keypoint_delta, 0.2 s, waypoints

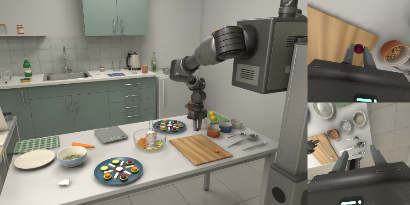R 591 293 1501, 0 100 0, 93 0 36, 60. L 270 590 1376, 0 100 0, 85 0 53, 25. Base. Camera 665, 0 29 96, 100 1 0

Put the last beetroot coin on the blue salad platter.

R499500499500499501500499501 L462471475496499495504499500 B500500500
